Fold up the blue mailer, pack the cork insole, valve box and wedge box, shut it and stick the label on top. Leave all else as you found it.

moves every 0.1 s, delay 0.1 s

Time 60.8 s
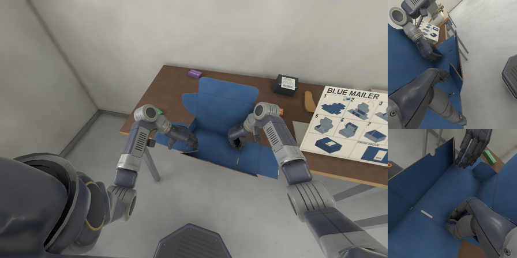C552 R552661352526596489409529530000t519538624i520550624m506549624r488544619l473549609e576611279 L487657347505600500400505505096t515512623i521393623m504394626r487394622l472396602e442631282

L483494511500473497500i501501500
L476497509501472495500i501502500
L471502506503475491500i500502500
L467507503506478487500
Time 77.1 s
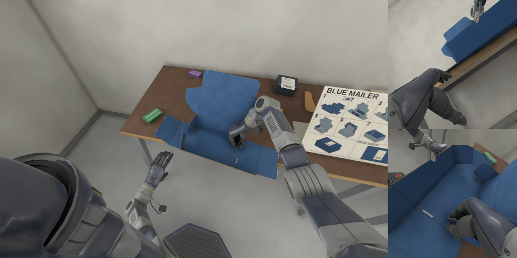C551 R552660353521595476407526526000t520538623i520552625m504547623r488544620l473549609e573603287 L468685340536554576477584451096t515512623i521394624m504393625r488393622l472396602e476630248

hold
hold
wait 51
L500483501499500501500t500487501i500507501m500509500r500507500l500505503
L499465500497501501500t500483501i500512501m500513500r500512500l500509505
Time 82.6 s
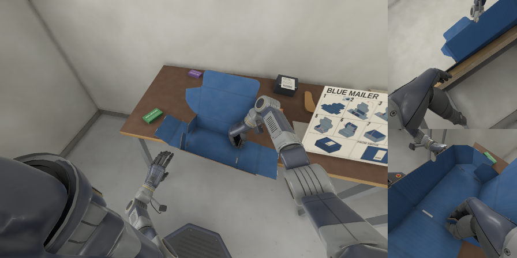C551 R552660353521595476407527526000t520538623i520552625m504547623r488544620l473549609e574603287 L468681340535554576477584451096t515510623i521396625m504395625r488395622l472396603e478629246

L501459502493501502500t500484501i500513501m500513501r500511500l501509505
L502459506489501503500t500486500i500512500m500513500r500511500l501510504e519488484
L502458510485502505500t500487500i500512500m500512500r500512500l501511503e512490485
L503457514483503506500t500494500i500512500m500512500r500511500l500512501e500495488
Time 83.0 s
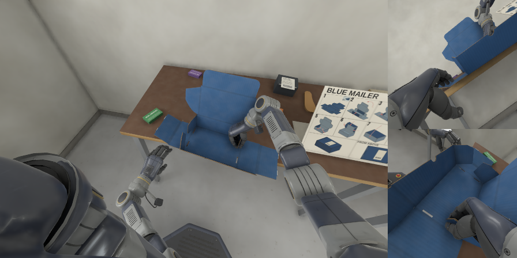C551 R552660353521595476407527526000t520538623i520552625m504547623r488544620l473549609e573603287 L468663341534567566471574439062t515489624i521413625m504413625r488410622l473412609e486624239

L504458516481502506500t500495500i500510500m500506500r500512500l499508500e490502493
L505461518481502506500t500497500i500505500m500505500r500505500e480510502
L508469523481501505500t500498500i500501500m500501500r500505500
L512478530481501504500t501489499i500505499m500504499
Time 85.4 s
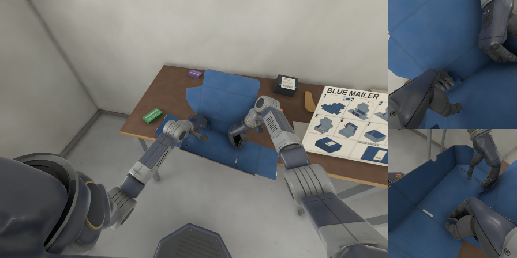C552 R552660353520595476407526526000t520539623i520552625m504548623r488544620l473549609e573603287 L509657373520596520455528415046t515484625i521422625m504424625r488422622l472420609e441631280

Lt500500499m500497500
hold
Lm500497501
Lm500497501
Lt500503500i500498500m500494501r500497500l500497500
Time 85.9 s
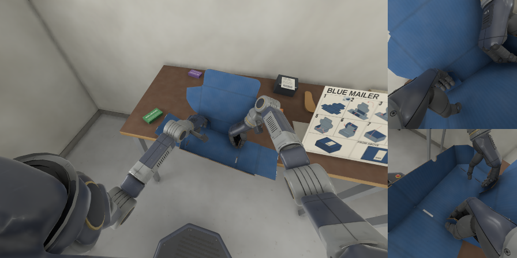C552 R552660353520595476407526526000t520539623i520552625m504548623r488544620l473549609e573603287 L509657373521596521455528415046t515484624i521422625m504424625r488422622l472420609e441631280

L493495497498498500500t500511500i500489500m500484500r500489500l500489499
L483485490495496499500t500519500i500481500m501478500r500482500l500483496
L480475490494497499500t500524499i500476499m501470498r500476500l500481493
L483469494495499500500t500519499i500482499m501469495r500484500l500486494
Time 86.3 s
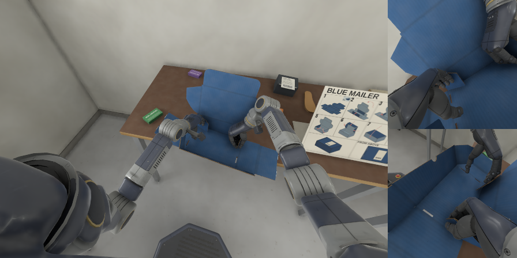C551 R552660353520595476407526526000t520539623i520552625m504548623r488544620l473549609e573603287 L504650369521596517459524412083t515501624i521404626m505402626r488404622l472404606e441632277

L482468498i500488498m500487499r500491499
L478471499500502500500m499501501r500496499
L473476498503503501500i500499500m499509503
L468481496506503501500i500501500r500498500
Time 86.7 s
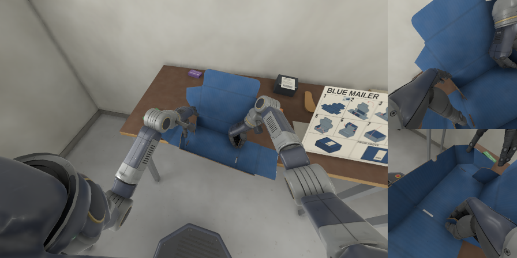C552 R552660353520595476407526526000t520539623i520552625m504548623r488544620l473549609e573603287 L495638368521596516457524413096t515512623i521393624m504389625r488395621l472396602e439631278

L463495491508503500500
L459509487510503499500m500501500
L457514485511503498500
L457516484512503498500
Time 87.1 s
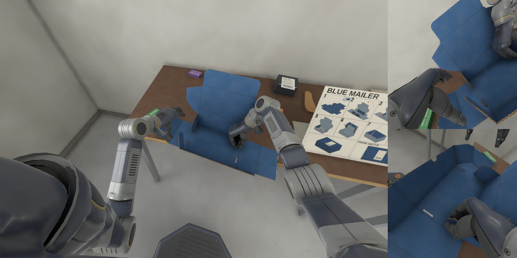C552 R552660353520595476407526526000t520539623i520552625m504548623r488544620l473549609e574604287 L478636363524593529454536419096t515512623i521394624m504394626r488393622l472396602e445634264

L459520485513504497500
L462526485513504495500
L467532486515504493500
L472538486517504491500
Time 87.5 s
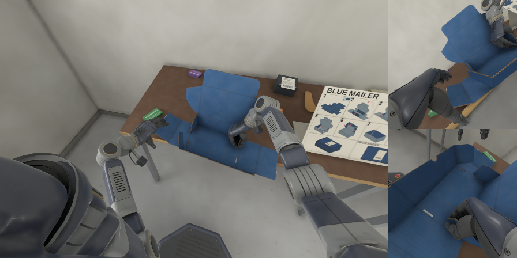C551 R552660353520595476407527526000t520539623i520552625m504548623r488544620l472549609e573603287 L459647355534581548455559433096t515512623i521394624m504394626r488393622l472396602e466633251

L478543489516503490500
L483546493515502490500
L489547500512502492500
L496547505509501494500
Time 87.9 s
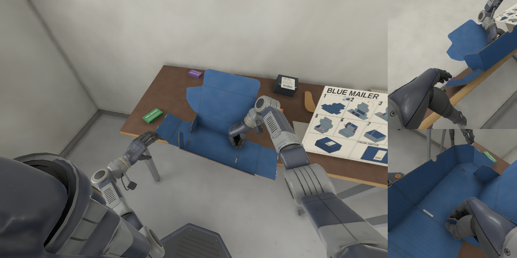C551 R552660353520595476407526526000t520539623i520552625m504548623r488544620l472549609e573603287 L451665351547562563463579451096t515512623i521394624m504394626r488393622l472396602e463634255

L500533506505500497500
L501514503501500499500
L502504502
hold
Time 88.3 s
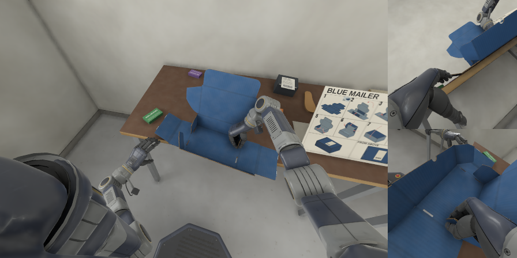C551 R552660353520595476407526526000t520539623i520552625m504548623r488544620l472549609e574604287 L451673352549557566466582455096t515512623i521394624m504394626r488393622l472396602e457635257

hold
hold
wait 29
L505501518500501500500
L509501532500502500500
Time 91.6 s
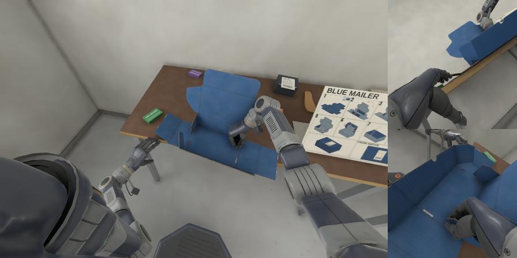C551 R552660353520595476407526526000t520539623i520552625m504548623r488544620l472549609e573604287 L451673353549557566466582454096t515512623i521394624m504394626r488393622l472396602e457635257

L510501532
L510500525499501500500
L510495514499502500500
L510491505499504500500
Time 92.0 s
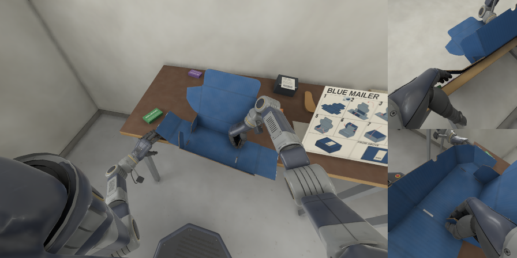C552 R552660353520595476407526527000t520539623i520552625m504548623r488544620l472549609e574604287 L455673365551557564465582455096t515512623i521394624m504394626r488393622l472396602e448635261

L511489500498506500500e498500497
L514488499497507500500
L515488498496508499500
L516488497495510498500
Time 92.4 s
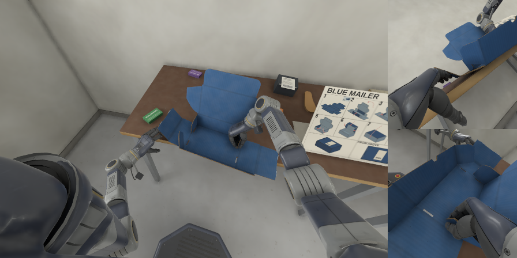C552 R552660353520595476407527526000t520539623i520552625m504548623r488544620l472549609e574603287 L461666364558559556461581456096t515512623i520395624m504394625r488393622l472396602e448635261

L515487497495511498500
L514487497495511498500
L510492499496508499500i503500500
L506498500
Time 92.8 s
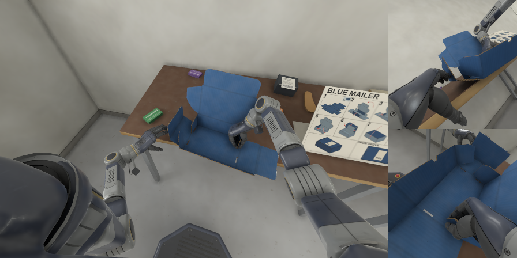C552 R552660353520595476407526527000t520539623i520552625m504548623r488544620l472549609e574604287 L465661361567560543458579456096t515512623i518393623m504394625r488393622l472396602e445634263

Li504501501
Li505503501
Li505506502
Li505507502
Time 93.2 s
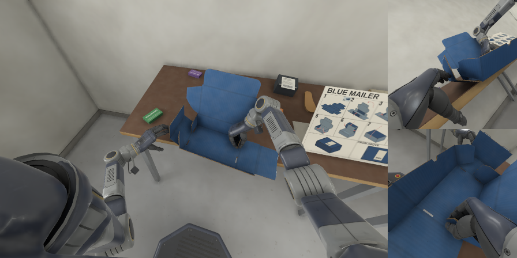C552 R552660353520595476407526527000t520539623i520552625m504548623r488544620l472549609e574604287 L466660361567560543458579456096t515512623i520393623m504394625r488393622l472396602e445634263

Li504508503
Li504509503
Li504510503
Li504509502
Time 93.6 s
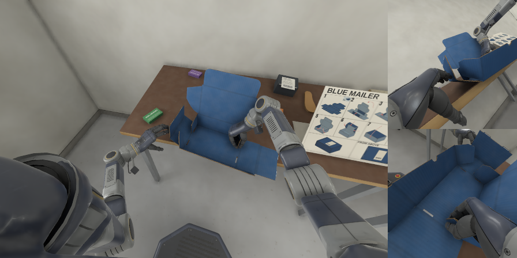C552 R552660353520595476407527527000t520539623i520552625m504548623r488544620l472549609e574604287 L465660361567560543458579456096t515512623i521397625m504394625r488393622l472396602e445634263

Li503508502
Li503507502
Li503508502
Li503507502
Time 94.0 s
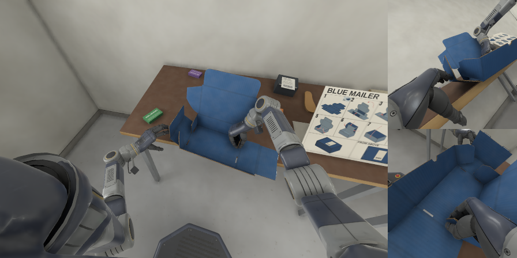C552 R553660353520595476407526527000t520539623i520552625m504548623r488544620l472549609e574604287 L465660361567560543458579456096t515512623i521401626m504394625r488393622l472396602e445634263

hold
Li503504501
Li503502500
Li503499500
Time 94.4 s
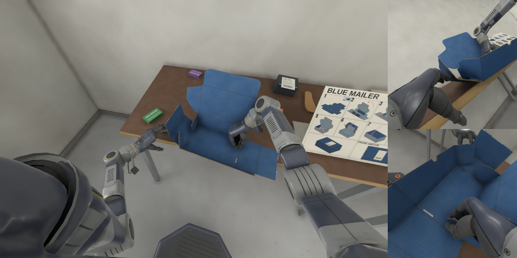C552 R553660353520595476407526527000t520539623i520552625m504548623r488544620l472549609e574604287 L465660361567560543458579456096t515512623i521405627m504394625r488393622l472396602e445634263

Li502499500
Li502499500
Li502499499
Li502498499
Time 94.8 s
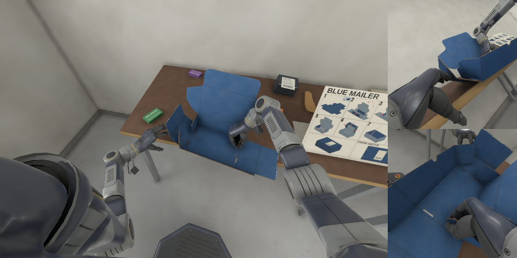C552 R553660353520595476407527527000t520539623i520552625m504548623r488544620l472549609e574604287 L466660361568560543458579456096t515512623i522404627m504394625r488393622l472396602e445634263

Rt499527488i500485493 Li501497499
R504518495493501497500t501534482i499481490m501493496r500498499 L504498500498502500500
R504518494495501497500t501535481i498480490 L506491499495504498500
R503518493496500496500i495481491m501493497 L507484497492504497500i501499500
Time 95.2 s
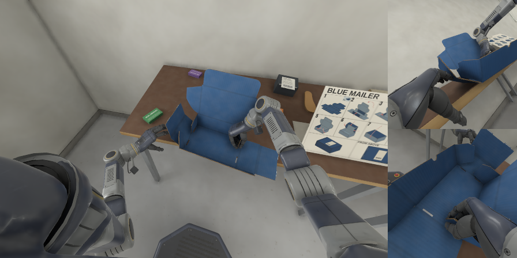C552 R552660353521595478408526527000t520539623i522552625m504547623r488543620l473549609e574605285 L466659360570560539458578454096t515512623i522402626m504394625r488393622l472396602e444634262

R504517494496501496500i497480490 L508479494491504496500i500499500
R504516494496501496500 L511477490491502495500
L515478487492498494500
R504516494 L518478484493495495500
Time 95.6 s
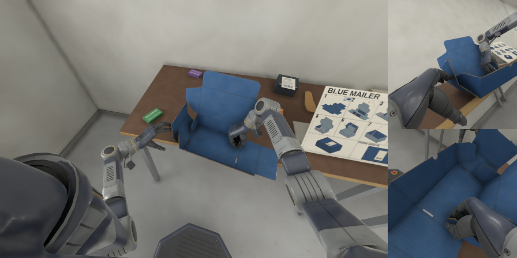C552 R552661352522595480408527528000t520539623i521552625m504547623r488543620l472549609e575607283 L471649355575559530463575445096t515512623i521402626m504394625r488393622l472396602e450635258

L520479483495493497500
L526484484497489499500
L534491486498486502500i500499500e563484472
L536494499496490506500e542486480
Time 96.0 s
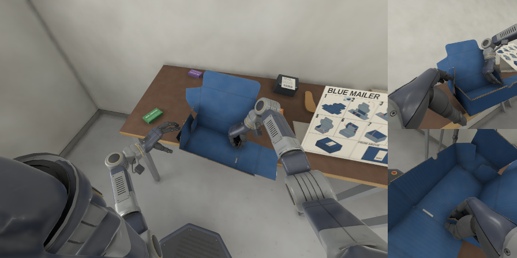C552 R552661352522595480408527528000t520539623i521552625m504547623r488543620l472549609e575607283 L482642348570560538474572435096t515512623i521401626m504394625r488393622l472396602e473631247

L535493516493496509500e501499494
L532495523492501511500e473509505
L529496522492502513500e461511514
L525501515492503515500
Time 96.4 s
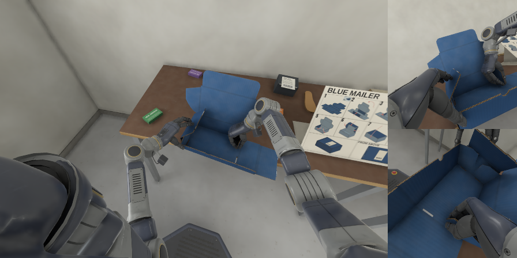C552 R552661352522595480408527528000t520539623i521552625m504547623r488543620l472549609e574607283 L495640356558575531464558427096t514514622i521400626m504394625r488393622l472396602e465633249

L523508506493504515500t501497501i500500499
L516513503494507515500i500499499
L510516502494510515500
L504516502494511515500t501495502
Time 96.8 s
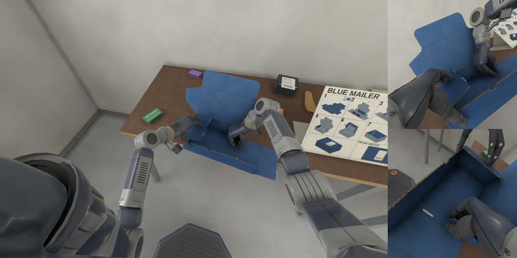C552 R552661352522595480408527528000t520539623i521552625m504547623r488543620l472549609e574606283 L501645357542589518445541427096t516514622i521399625m504394625r488393622l472396602e446634260

L500514501494511514500i500502501
L498509501496508510500t499496501i500497500
Li500495499
L501503501499501501500t497498500
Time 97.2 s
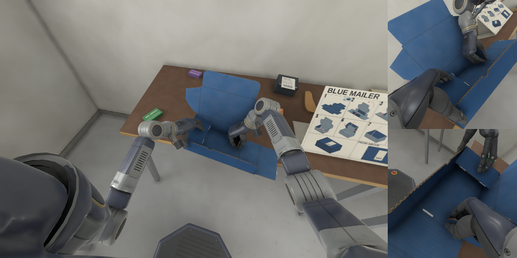C552 R552661352522595480408527528000t520539623i521552625m504547623r488543620l472549609e574607283 L500648357530595510432528432096t517510624i521396625m504393625r488392621l472396602e437632269

hold
Lt498500500
L500502500r500503501
Lt498501500
Lt498500499
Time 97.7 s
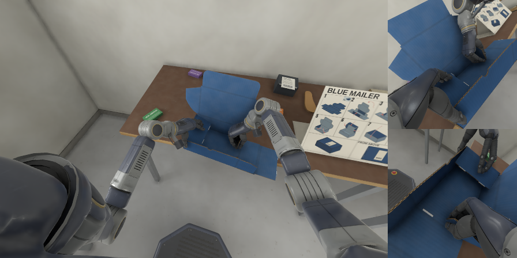C552 R552661352522595480408527528000t520539623i521552625m504547623r488543620l472549609e574607283 L500648357530595510432528432096t515511623i521397625m504394625r488392621l472396602e436632270

Lr499504502
hold
Lt498500500
Lt500499500r500504501
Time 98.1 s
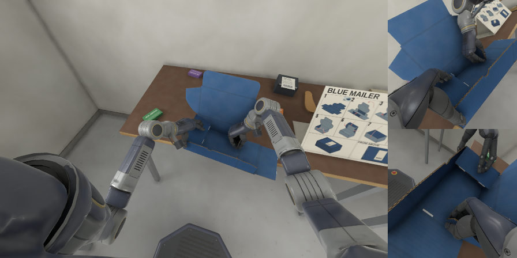C552 R552661352522595480408527528000t520539623i521552625m504547623r488543620l472549609e574607283 L500648357530595510432528432096t514512622i521397625m504394625r487392622l472396602e436632270

Lt500497501
Lt501496501r500504501
Lt500496501r500505501
Lt500496501
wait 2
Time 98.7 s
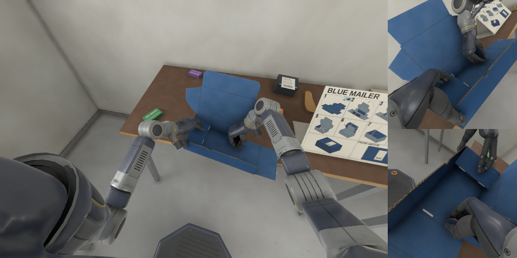C552 R552661352522595480408527528000t520539623i521552625m504547623r488543620l472549609e574607283 L500648357530595510432528433096t515510623i521396625m504394625r487392621l472396602e436632270

Lt500498500
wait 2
Lt500497501r500505501
Li500501500m500501500r500506501
L496500500499504502500t499492503i500505501m500505500r500507501l500503502
L490499500498512505500t499493502i500504500
L486498501498516507500t499496501i500500499m500505500r500506500
